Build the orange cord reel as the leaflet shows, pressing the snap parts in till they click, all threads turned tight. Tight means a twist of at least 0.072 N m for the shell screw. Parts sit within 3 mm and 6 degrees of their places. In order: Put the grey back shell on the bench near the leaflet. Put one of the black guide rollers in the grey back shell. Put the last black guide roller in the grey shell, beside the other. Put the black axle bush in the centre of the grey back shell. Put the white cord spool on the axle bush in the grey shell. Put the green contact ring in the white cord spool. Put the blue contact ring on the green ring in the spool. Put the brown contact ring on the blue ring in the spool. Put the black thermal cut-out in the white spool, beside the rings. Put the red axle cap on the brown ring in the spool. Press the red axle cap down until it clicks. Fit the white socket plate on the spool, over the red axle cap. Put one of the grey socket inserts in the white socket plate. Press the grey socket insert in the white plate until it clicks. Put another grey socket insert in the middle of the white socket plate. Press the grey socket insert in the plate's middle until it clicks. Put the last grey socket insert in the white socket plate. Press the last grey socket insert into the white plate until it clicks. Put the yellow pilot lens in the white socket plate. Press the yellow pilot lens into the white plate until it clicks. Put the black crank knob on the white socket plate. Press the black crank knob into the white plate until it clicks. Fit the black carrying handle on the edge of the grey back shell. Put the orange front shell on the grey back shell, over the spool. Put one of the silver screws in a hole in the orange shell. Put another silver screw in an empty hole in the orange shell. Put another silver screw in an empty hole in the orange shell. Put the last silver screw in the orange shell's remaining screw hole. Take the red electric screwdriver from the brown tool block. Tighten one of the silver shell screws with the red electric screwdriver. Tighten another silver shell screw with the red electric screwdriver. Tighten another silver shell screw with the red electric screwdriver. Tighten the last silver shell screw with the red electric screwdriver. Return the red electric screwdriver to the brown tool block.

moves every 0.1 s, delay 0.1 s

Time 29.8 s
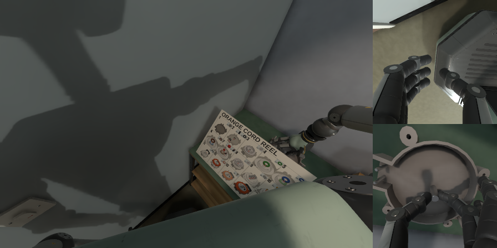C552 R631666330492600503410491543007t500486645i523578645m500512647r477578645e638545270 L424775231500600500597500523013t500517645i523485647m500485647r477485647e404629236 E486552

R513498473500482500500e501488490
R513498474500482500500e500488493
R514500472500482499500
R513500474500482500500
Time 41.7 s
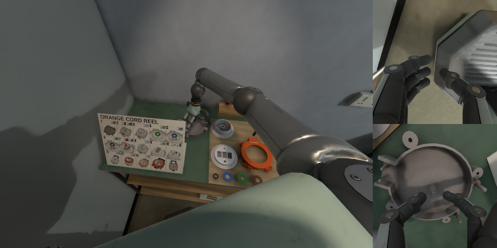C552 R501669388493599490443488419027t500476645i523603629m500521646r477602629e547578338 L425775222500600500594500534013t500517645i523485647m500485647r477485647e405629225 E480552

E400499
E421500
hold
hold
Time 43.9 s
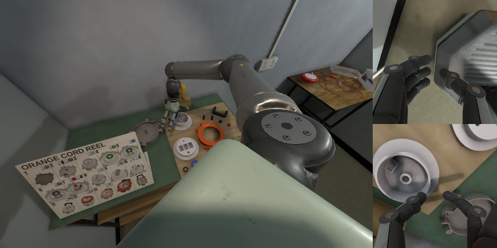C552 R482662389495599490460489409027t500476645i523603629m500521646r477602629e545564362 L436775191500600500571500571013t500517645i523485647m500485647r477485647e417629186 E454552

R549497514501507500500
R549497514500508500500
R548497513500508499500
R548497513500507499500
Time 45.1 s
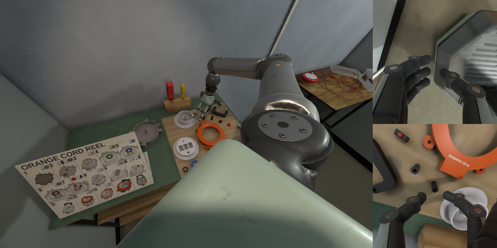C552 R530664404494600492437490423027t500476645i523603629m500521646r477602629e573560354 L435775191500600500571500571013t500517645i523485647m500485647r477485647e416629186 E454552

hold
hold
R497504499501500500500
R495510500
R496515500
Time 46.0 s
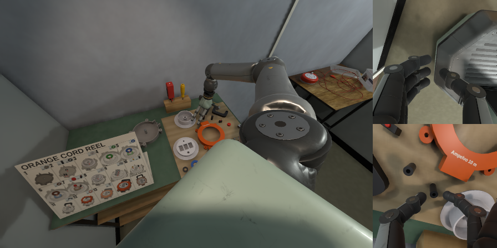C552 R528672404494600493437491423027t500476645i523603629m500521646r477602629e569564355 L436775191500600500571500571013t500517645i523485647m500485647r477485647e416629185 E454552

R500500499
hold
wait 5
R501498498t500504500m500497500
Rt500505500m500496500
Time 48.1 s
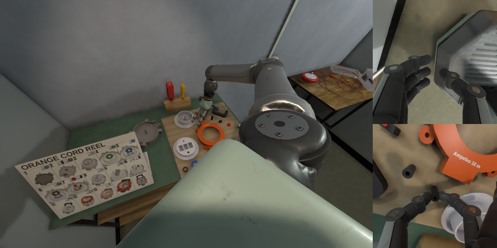C552 R528673404494600493437491423009t500486644i523598633m500513646r477598633e569564355 L436775191500600500571500571013t500517645i523485647m500485647r477485647e416629186 E454552

Ri500494505r500493505
Ri500493505r500493505
Rr500493504
R500495498r500493504
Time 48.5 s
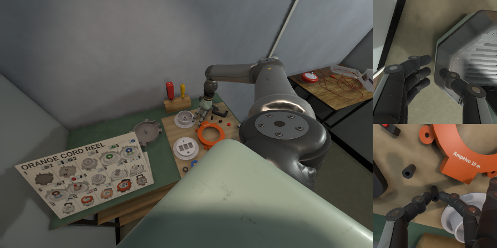C552 R528673404494600493437491423009t500486645i523591639m500513646r477591638e569564355 L436775191500600500571500571013t500517645i523485647m500485647r477485647e416629186 E454552

R500487498i500498501r500493504
R494479498501499500500i500498501r500493504
R484476496500497500500i500497502r500493504e497490502
R472477494500495499500i500496502
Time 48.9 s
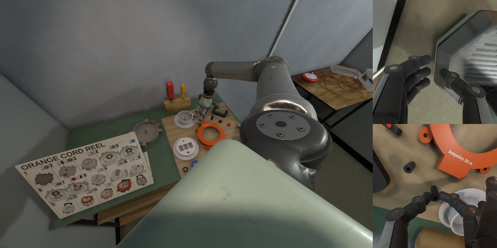C552 R526667403494600493438491422009t500486645i523587641m500513646r477583643e570562355 L435775191500600500571500571013t500517645i523485647m500485647r477485647e416629186 E454552

R460482492500492499500
R453488491500491500500
R450493491500491500500i500498501r500499500
R450495490500491500500i500497501
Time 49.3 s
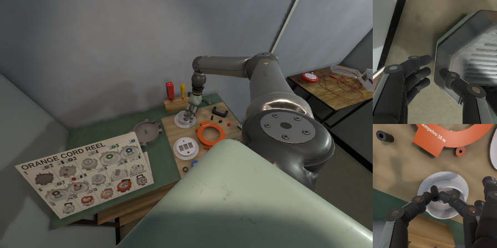C552 R509661400496600493448492415009t500486645i523583643m500513646r477579645e563561358 L436775191500600500571500571013t500517645i523485647m500485647r477485647e416629186 E454552

R450495490500491500500
R449495490500490500500e458497507
R450496490500490500500i500497501e455493506
R449495490500491500500e453494503
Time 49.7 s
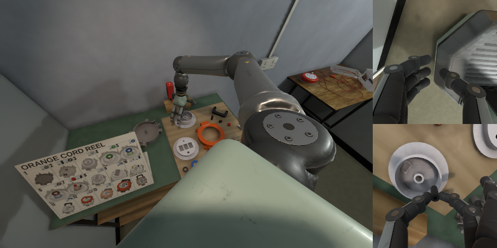C552 R487659396497600492461491408009t500486645i523580644m500513646r477578645e547561362 L436775191500600500571500571013t500517645i523485647m500485647r477485647e416629185 E454552

R450495490500491500500e450494501
R450496491500490500500e449495496
R452498491501491500500
R458502491501492500500
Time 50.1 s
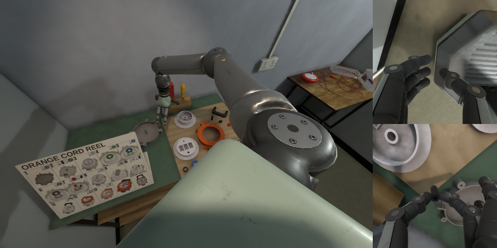C552 R465658393498600491475491404009t500486645i523578645m500513646r477578645e526558362 L436775191500600500571500571013t500517645i523485647m500485647r477485647e417629186 E454552

R465508492500493500500
R476511495500495500500
R487513497501496500500
R495511499501497501500
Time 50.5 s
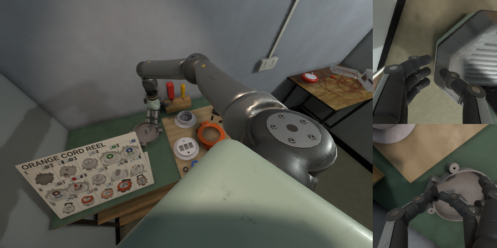C552 R451662391500600491484491402009t500486645i523578645m500513646r477578645e509561358 L436775191500600500571500571013t500517645i523485647m500485647r477485647e417629186 E454552

R499505499
hold
hold
R502499499
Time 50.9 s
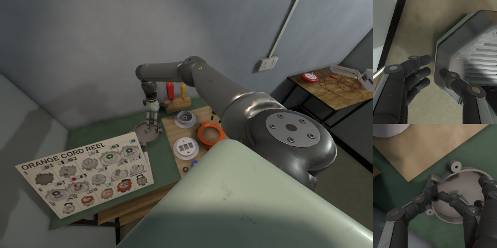C552 R450664390499600492486492401009t500486645i523578645m500513646r477578645e506563357 L436775191500600500571500571013t500517645i523485647m500485647r477485647e417629186 E454552

R503501498501501502500
R503502498
R503503499
R501504499500500501500
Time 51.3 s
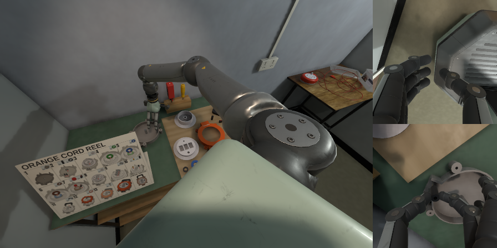C552 R451665390497600492485492401009t500486645i523578645m500513646r477578645e509563358 L436775191500600500571500571013t500517645i523485647m500485647r477485647e417629186 E454552

R501505499
R501504499
R501504499
R501504499
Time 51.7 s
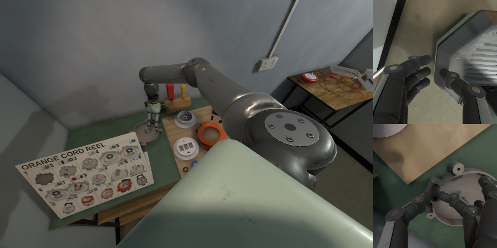C552 R451668390497600492485492401009t500486645i523578645m500513646r477578645e509565357 L436775191500600500571500571013t500517645i523485647m500485647r477485647e417629186 E454552

R501504499
R501504499
R501504499
R500504499
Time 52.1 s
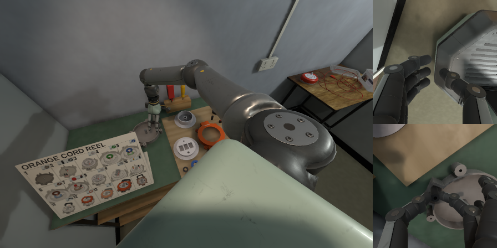C552 R451670390497600492485492401009t500486645i523578645m500513646r477578645e508566357 L436775191500600500571500571013t500517645i523485647m500485647r477485647e417629186 E454552

R500504499
R501505498
R501504499
R501503499
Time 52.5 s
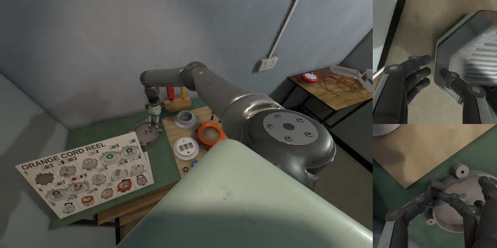C552 R451672390497600492485492401009t500486645i523578645m500513646r477578645e508567356 L436775191500600500571500571013t500517645i523485647m500485647r477485647e417629186 E454552

hold
hold
hold
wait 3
R502499499
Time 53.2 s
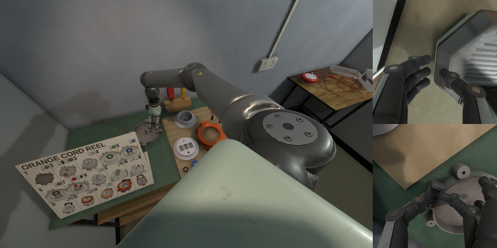C552 R451673390497600492485492401009t500486645i523578645m500513646r477578645e507568356 L436775191500600500571500571013t500517645i523485647m500485647r477485647e417629186 E454552

hold
R501499499
hold
Rt500506498m500491497
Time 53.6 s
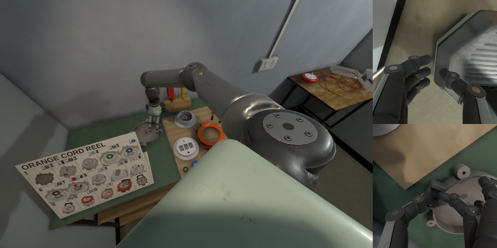C552 R451673390497600492485492401009t500486645i523578645m500513646r477578645e507568356 L436775191500600500571500571013t500517645i523485647m500485647r477485647e417629186 E454552

Rt500502499m500497499
Rt500499500m500501500
hold
Rt500499500m500501500
Rt500499500m500501500
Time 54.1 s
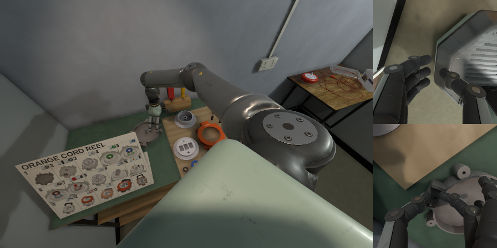C552 R451673390497600492485492401012t500485645i523578645m500515646r477578645e507568356 L436775191500600500571500571013t500517645i523485647m500485647r477485647e417629186 E454552

Rt500497500m500503500
Rt500494500i500508496m500506500r500508496
Ri500514493m500506500r500514492
Ri500514492m500503500r500514492
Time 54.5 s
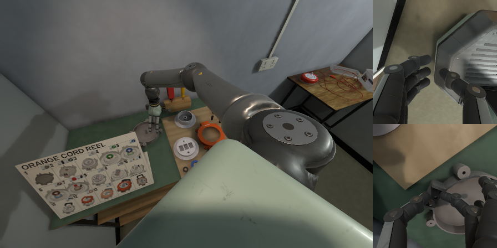C552 R451673390497600492485492401017t500482645i523579644m500517646r477579644e507568356 L436775191500600500571500571013t500517645i523485647m500485647r477485647e417629186 E454552

Ri500513491r500513491
Ri500511492r500511492
R501498499i500510493r500509493
R501493499
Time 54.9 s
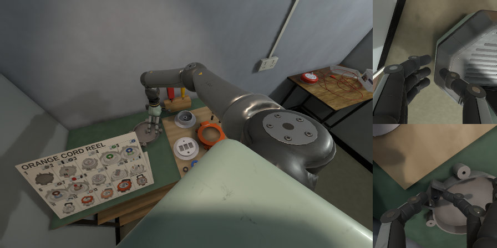C552 R451673390497600492485492401024t500479645i523596634m500520646r477595635e507568356 L436775191500600500571500571013t500517645i523485647m500485647r477485647e417629186 E454552

R501488499i500502498r500504497
R501491499i500502498
hold
hold
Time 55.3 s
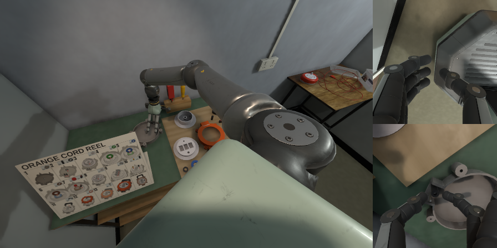C552 R451670390496600492485492401024t500478645i523600632m500520646r477602629e509566357 L436775191500600500571500571013t500517645i523485647m500485647r477485647e417629186 E454552

R507492500500502500500t500498500m500501500
R515486501500505500500i500503497
R527486503500510500500
R537491504500514500500
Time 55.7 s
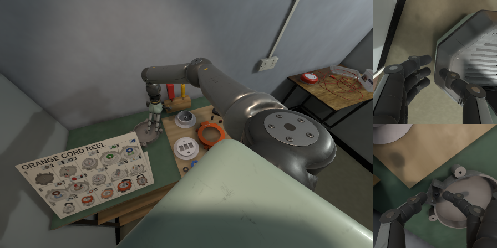C552 R454667391496600493482492402025t500477645i523601631m500521646r477603629e514564359 L436775191500600500571500571013t500517645i523485647m500485647r477485647e417629186 E454552

R543495505499517500500
R546498505499518499500
R546499505500518499500
R545499505500518500500
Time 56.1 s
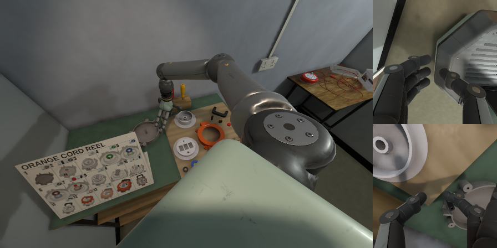C552 R472665393495600493458492410027t500477645i523600631m500521646r477603629e532563362 L436775191500600500571500571013t500517645i523485647m500485647r477485647e417629186 E454552

R545499505499518500500
R545499505499518500500e536495496
R546499505500518500500
R545498505500518500500
